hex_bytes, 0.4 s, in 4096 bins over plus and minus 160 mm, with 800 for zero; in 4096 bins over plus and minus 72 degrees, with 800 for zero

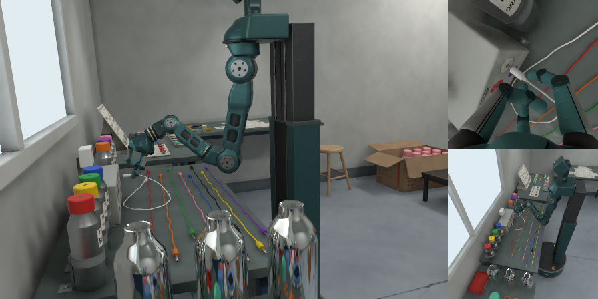R -378 350 1358, -44 89 -11, 87 45 22, 27, tips 0 29 106, 16 9 152, -16 9 153. Base. Camera 447, -1 20 98, 100 5 0

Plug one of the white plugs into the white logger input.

80480B801800800800DF280080080079C7C180086A7B6809800800800
